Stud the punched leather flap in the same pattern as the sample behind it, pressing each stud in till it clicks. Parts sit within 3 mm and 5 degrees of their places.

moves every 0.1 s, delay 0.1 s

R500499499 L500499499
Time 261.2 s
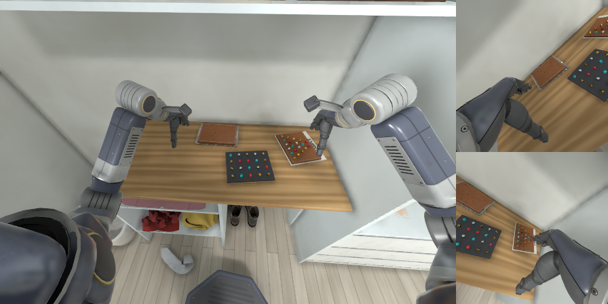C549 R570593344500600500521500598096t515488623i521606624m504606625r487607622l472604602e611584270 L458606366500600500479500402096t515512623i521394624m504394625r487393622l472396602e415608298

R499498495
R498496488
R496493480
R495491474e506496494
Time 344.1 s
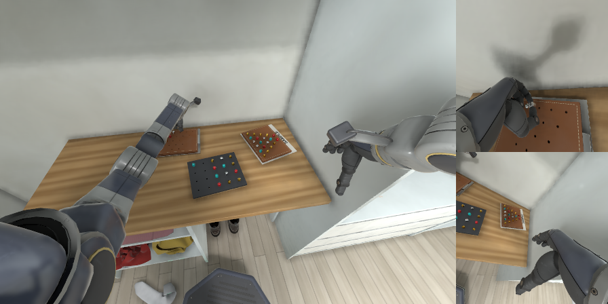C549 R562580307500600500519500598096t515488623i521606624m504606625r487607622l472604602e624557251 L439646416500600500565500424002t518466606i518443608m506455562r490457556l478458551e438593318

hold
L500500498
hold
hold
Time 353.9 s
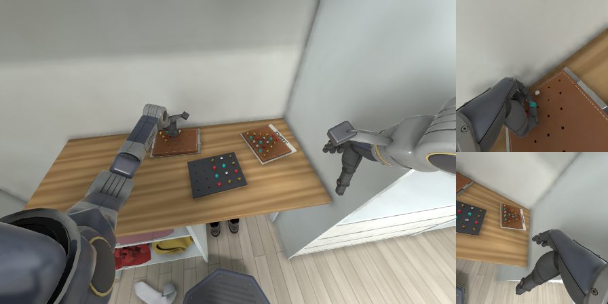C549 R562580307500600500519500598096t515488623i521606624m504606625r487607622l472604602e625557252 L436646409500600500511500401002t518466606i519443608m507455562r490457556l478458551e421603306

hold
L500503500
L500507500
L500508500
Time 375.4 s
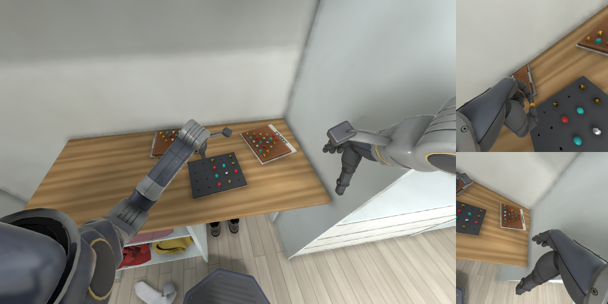C549 R562580307500600500519500598096t515488623i521606624m504606625r487607622l472604602e624557252 L472633368500600500530500405002t518466606i520443608m507455563r490458556l478459551e429618295

L473498514501483500500e499493508
L473500514501483500500
L472501515500483500500
L472501515500482500500
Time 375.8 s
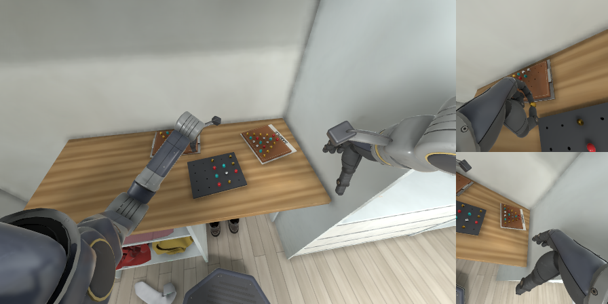C549 R562580307500600500519500598096t515488623i521606624m504606625r487607622l472604602e624557252 L460633375500600500554500416002t518466606i520443608m507455563r490458556l478459551e429615298

L473502514500482500500
L473503514500483501500
L473504515500483501500
L473505515500483500500
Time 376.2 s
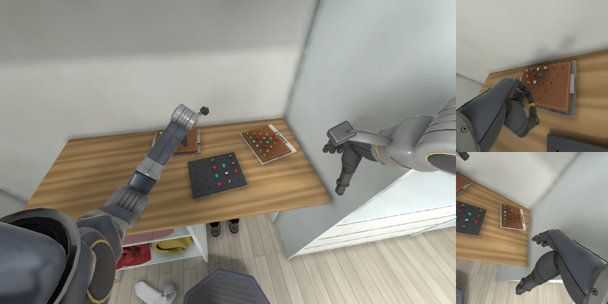C549 R562580307500600500519500598096t515488623i521606624m504606625r487607622l472604602e624557252 L449634382500600500573500432002t518466606i520443608m507455563r490458556l478459551e430613301

L472506514501483500500t502490496i500511494r500499500
L474509513501483500500e501488512
L476512513500484500500
L479514511500487500500
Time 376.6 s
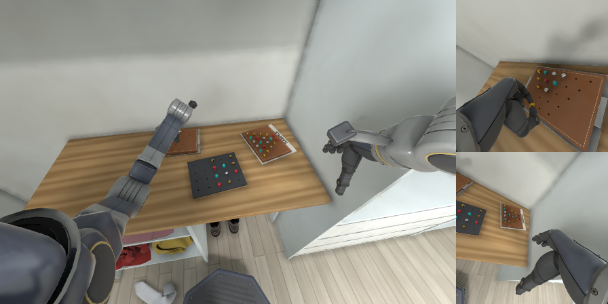C549 R562580307500600500519500598096t515488623i521606624m504606625r487607622l472604602e625557252 L437638389500600500588500453002t518466606i518443608m507455563r490457556l478459551e431608306

L484515508501491500500
L491514504501494501500t502492496i502509495
L495511501t501495498i501506497l500499499
L498506499t501496498i501504497
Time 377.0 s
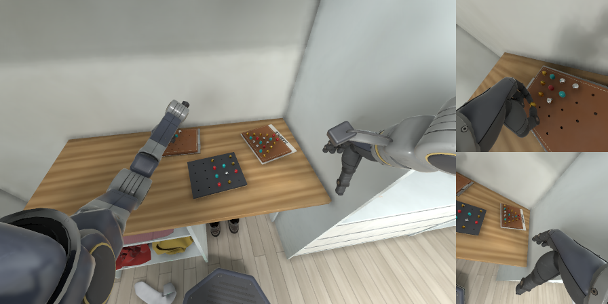C549 R562580307500600500519500598096t515488623i521606624m504606625r487607622l472604602e625557252 L430645393500600500595500468002t519466606i518443608m507455563r490457556l478459551e433605309

Lt500496498
L500499499
hold
hold
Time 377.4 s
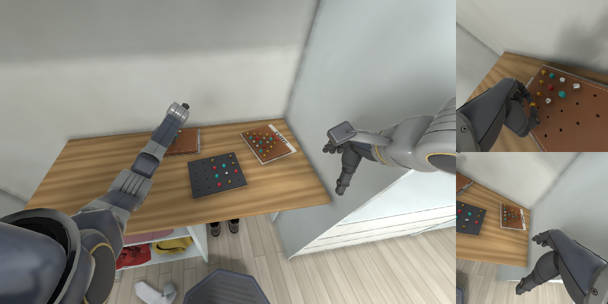C549 R562580307500600500519500598096t515488623i521606624m504606625r487607622l472604602e625557252 L430646393500600500595500468002t519466606i519443608m507455563r490457556l478458551e433606309

hold
hold
L501499499
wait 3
L500503499
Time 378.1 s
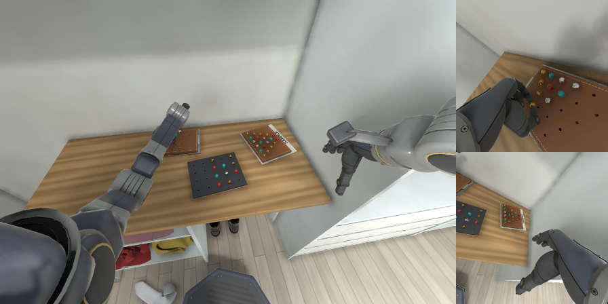C549 R562580307500600500519500598096t515488623i521606624m504606625r487607622l472604602e625557252 L430646393500600500595500468002t519466606i519443608m507455563r490457556l478458551e433606309

L500507498
L500508498
L499506499
L500505499
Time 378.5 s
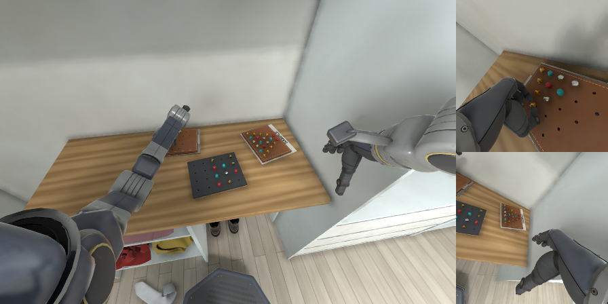C549 R562580307500600500519500598096t515488623i521606624m504606625r487607622l472604602e625557252 L430649393500600500595500468002t519466606i519443608m507455563r490457556l478458551e433606308

L500504499
hold
hold
hold
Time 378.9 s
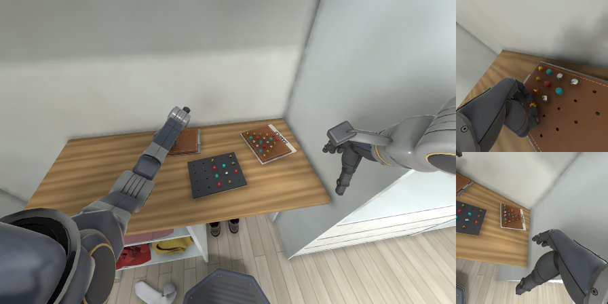C549 R562580307500600500519500598096t515488623i521606624m504606625r487607622l472604602e625557252 L430651393500600500595500468002t519466606i519443608m507455563r490457556l478458551e433607308

Lt500498499i501503499
Lt501500500i500501500
Lt500502500i500499500
Lt500502500i500498500
hold
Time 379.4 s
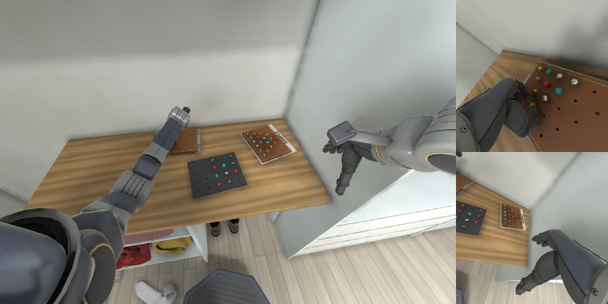C549 R562580307500600500519500598096t515488623i521606624m504606625r487607622l472604602e625557252 L430651393500600500595500468004t519467606i518441608m507455563r490457556l478458551e433607308

Lt500501500
L500497499t499500500i499499500m500501502r500501502l500501501
L500493499t499499500m500501506r500502503l500501503
L500490499t499495500i500505500m500501511r500502510l501503509
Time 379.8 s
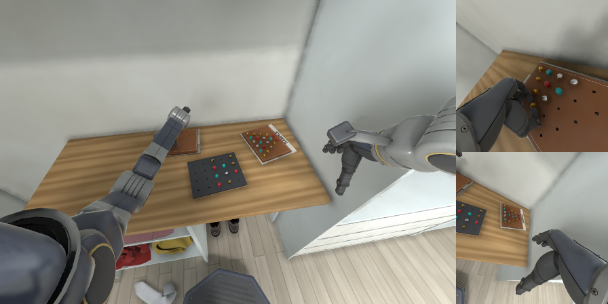C549 R562580307500600500519500598096t515488623i521606624m504606625r487607622l472604602e625557252 L430650393500600500595500468006t519468606i518440608m507455563r490457557l478458551e433607308

L500491499500499499500
L500494499t500496500i501505500
Lt500498500i501505499r500500501
Lt500498500i501505499
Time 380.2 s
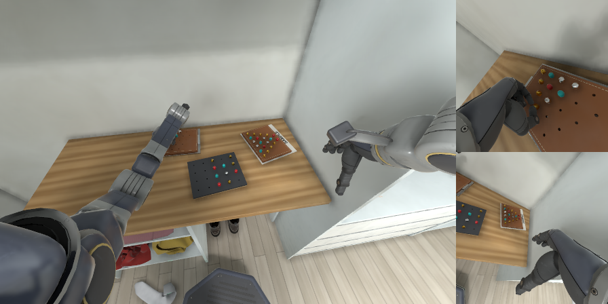C549 R562580307500600500519500598096t515488623i521606624m504606625r487607622l472604602e625557252 L430647393500600500595500469000t518463606i519445608m507456574r490459566l478461560e433606309

L500500499
L500501499t500497500
L500503499t500496500
L500505498t500496500
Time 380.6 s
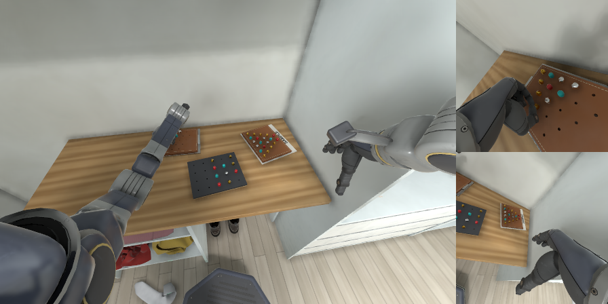C549 R562580307500600500519500598096t515488623i521606624m504606625r487607622l472604602e625557252 L430647393500600500595500469000t518461607i520449608m507456574r490460566l479461560e433606309

L500507498t500500499
L500512497t500497497i500504498m500500499r500500499l500500499
L500516496m500500498r500500498
L500520496l501500498
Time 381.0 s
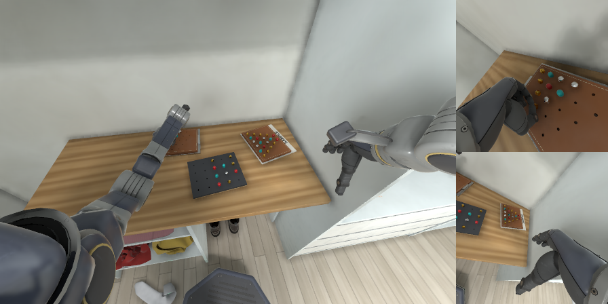C549 R562580308500600500519500598096t515488623i521606624m504606625r487607622l472604602e624557252 L430648394500600501595500468000t518461606i520449606m507456574r490460566l478461559e433607309

L500524495m500500498
L501525495
hold
hold
